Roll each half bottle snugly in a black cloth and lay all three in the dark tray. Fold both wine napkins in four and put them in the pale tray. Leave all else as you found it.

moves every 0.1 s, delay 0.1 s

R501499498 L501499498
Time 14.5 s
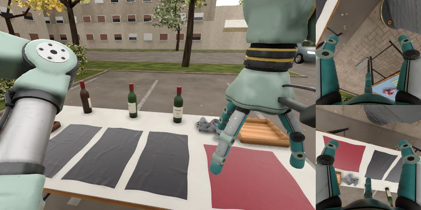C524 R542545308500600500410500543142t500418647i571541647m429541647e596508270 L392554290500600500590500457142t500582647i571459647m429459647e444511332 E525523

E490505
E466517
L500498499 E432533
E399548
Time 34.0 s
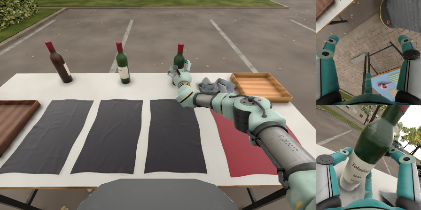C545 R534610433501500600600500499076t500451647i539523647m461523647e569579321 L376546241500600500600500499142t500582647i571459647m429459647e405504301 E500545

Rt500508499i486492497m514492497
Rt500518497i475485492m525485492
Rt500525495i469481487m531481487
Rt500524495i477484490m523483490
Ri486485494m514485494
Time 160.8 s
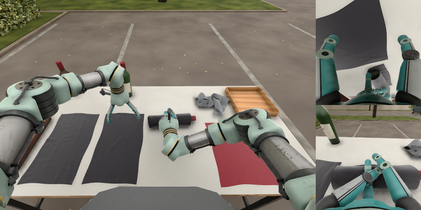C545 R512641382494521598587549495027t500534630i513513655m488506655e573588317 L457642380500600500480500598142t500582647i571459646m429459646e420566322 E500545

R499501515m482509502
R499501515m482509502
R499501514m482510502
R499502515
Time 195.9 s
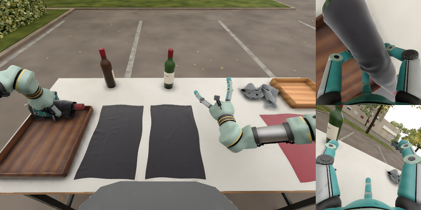C545 R566608380500500600600500500142t500418647i571541646m429541647e619567299 L379629373488595529500471596051t500546646i518478644m483480644e373555288 E500545

L501504498
L501503497
L501501496
L501501494
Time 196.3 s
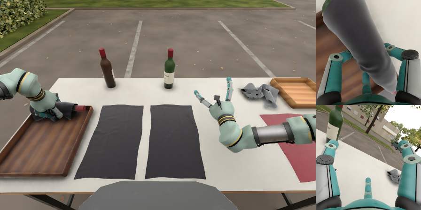C545 R566608380500500600600500500142t500418647i571541646m429541647e619567299 L379632373488595529500471596051t500546646i518478644m483480644e373556288 E500545

L501500492
L502500491
L502499490
L501499490
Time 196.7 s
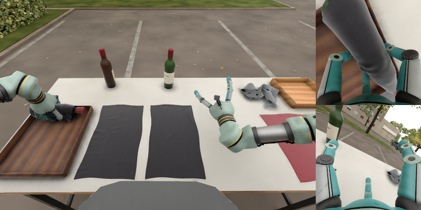C545 R566608380500500600600500500142t500418647i571541646m429541647e619567299 L379634371488595529500471596051t500546646i518478644m483480644e371557286 E500545

L501499490
L501499491
L501498491
L501497491
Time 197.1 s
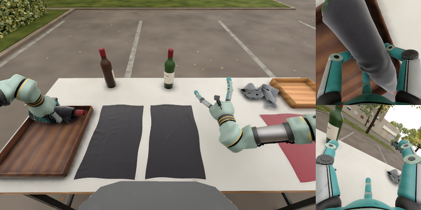C545 R566608380500500600600500500142t500418647i571541646m429541647e619567299 L379635368488595529500471596051t500546646i518478644m483480644e370557284 E500545

L501497492
L502497494
L502496496
hold
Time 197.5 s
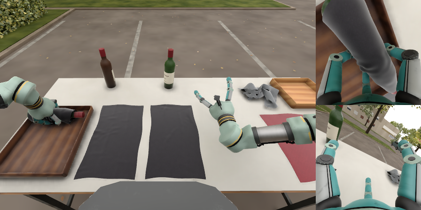C545 R566608380500500600600500500142t500418647i571541646m429541647e619567299 L379635366488595529500471596051t500546646i518478644m483480644e369557283 E500545

hold
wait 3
L501497498
L501498498
hold
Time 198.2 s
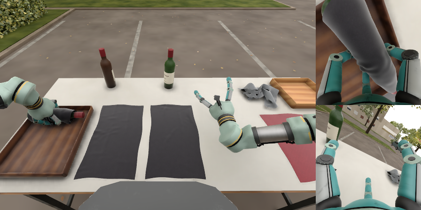C545 R566608380500500600600500500142t500418647i571541646m429541647e619567299 L379635365488595529500471596051t500546646i518478644m483480644e369557283 E500545

L501498498
L501498498
L501499498
hold
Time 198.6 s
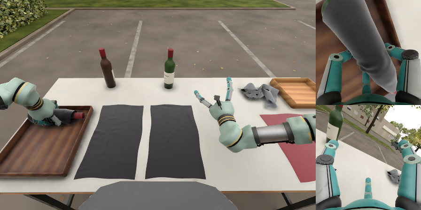C545 R566608380500500600600500500142t500418647i571541646m429541647e619567299 L379636365488595529500471596051t500546646i518478644m483480644e369557283 E500545

L501498499
L502498498
L502499498
hold
L501496499
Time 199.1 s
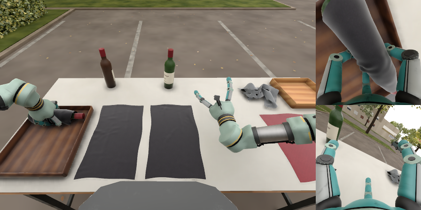C545 R566608380500500600600500500142t500418647i571541646m429541647e619567299 L379637365488595529500471596050t500546646i518478644m484480644e369558283 E500545

hold
hold
hold
hold
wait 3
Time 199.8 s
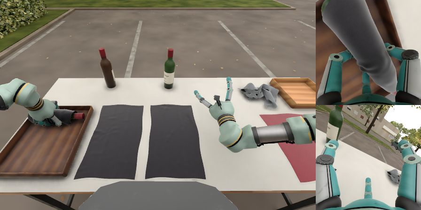C545 R566608380500500600600500500142t500418647i571541646m429541647e619567299 L379637365488595529500471596051t500546646i518478644m484480644e369558283 E500545

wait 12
L501498499t500479496i493515496m507512496
Lt500481497i498512498m503510498
Lt500489499i509506501m492503501
Lt500494500i516502502m484499502
Lt500495500i517502502m481498503
Lt500493499i515503501m480498503
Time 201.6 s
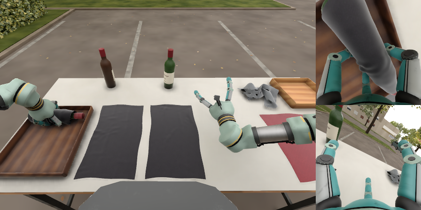C545 R566608380500500600600500500142t500418647i571541646m429541647e619567299 L378636366488595529500471596058t500546647i528476646m480478644e369558283 E500545

Lt500495499i513503500m477497503
Lt500494499i510504500m476498503
Lt500497499i510503499m473497502
Li507504500m473496502
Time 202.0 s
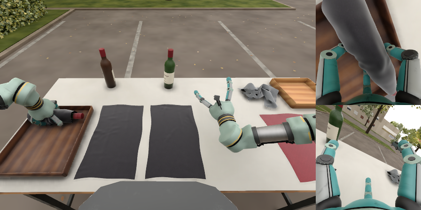C545 R566608380500499600600500500142t500418647i571541646m429541647e619567300 L378636366488595529500471596072t500547647i542475647m470477644e369557283 E500545

Lm473496501
Lt500494499i501504500m475497501
Lt500494500i495503500m498503502
Lt500489499i486506499m511508500
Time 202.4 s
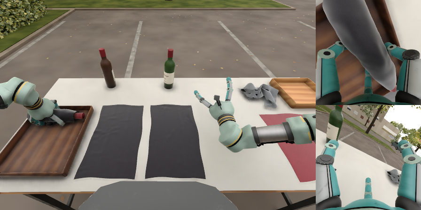C545 R566608380500499600600500500142t500418647i571541646m429541647e619567300 L378635366488595529500471596082t500549647i546475647m461477645e369557283 E500545

Lt500483497i479511496m520512496
Lt500482497i480512496m520513496
Lt500483497i489510497m514511497
Lt500486498i496506499m506507499
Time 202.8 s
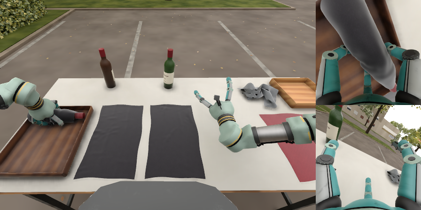C545 R566609380500500600600500500142t500418647i571541646m429541647e618567300 L379636366488595529500471596063t500549647i530477645m474479644e369558283 E500545

L499500497500499500500t500493499i505501501m495501502
L499500497499500500500t500503500i516497502m483494503
L499500497498500500500t500508500i520495502m477491503
Lt500508500i518495500m475490502
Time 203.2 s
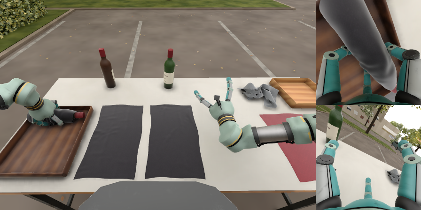C545 R566608380500499600600500500142t500418647i571541646m429541647e618567300 L378636366488595528500472596071t500551647i537475647m472480644e369557283 E500545

L501502498498500500500t500506500m473489501
Lt500502500i503499500m474488500
L501504498498500500500m475487499
Li499500500m476487499
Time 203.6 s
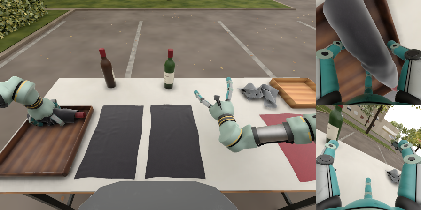C545 R566608380500499600600500500142t500418647i571541646m429541647e618567300 L378635366489596526500473596093t500557647i550471647m458477645e369557284 E500545

L502505498i499500500m478486499
Lm480486499
L502506498499500501500m481486498
Lm481486498
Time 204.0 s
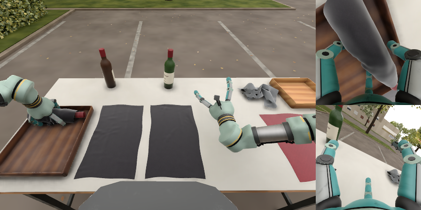C545 R566608380500499600600500500142t500418647i571541646m429541647e618567300 L378635366490596526500474597097t500557647i549471647m451474646e370557285 E500545

Lm482486498
Lm483486498
L503505496t500503500i502499500m481484497
L503502495499500501500
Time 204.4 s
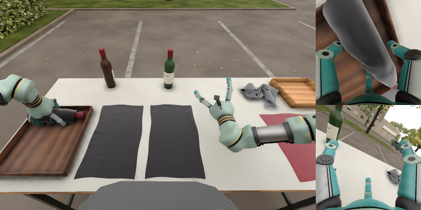C545 R566608380500499600600500500142t500418647i571541646m429541647e618567300 L378635366490596525499475597099t500557647i549471647m448472646e370557285 E500545

L503497494497501501500t500502500i502499500m483485497
L503490493495501501500m489489497
L503482494495501500500m498495499
L504476493495501499500m512508503
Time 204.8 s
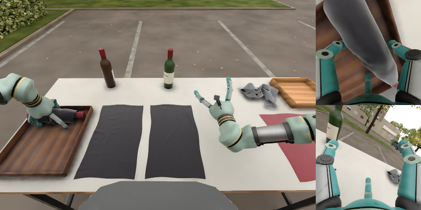C545 R566609380500500600600500500142t500418647i571541646m429541647e619567299 L379633364491597521500479598117t500560647i551470647m431458644e370555285 E500545

L505476492495500499500m515512503
L506476492495500499500m514511502
L506477493495500498500
L507477493495500498500
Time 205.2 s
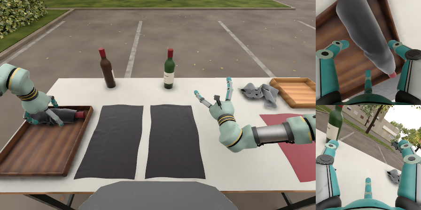C545 R566608380500499600600500500142t500418647i571541646m429541647e619567300 L380625361492599515500485599105t500560647i551470647m446469646e370551285 E500545

L507478493495500498500
L508478492495500498500
L507479492496500498500
L507482493497501499500
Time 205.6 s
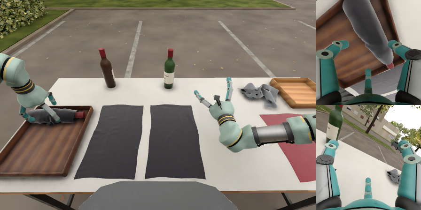C545 R566608380500500600600500500142t500418647i571541646m429541647e619567299 L383618359495600509500491600103t500560647i551470647m448470646e370547285 E500545

L505487495498500499500
L503493497
L501497498499500500500
hold
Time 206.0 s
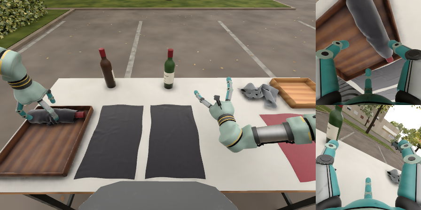C545 R566608380500500600600500500142t500418647i571541646m429541647e619567300 L384614357496600506500494600103t500560647i551470647m448470646e370546285 E500545

hold
L501498499
R499499500t500505500i495497500m505498500 L502497498t500496500i495503500m506504500
R495499503 L505496497t500491500i490506500m511506500
R488500508500499500500t500505500i496497500m504498500 L508495494500500499500t500491500i490506500m511506500
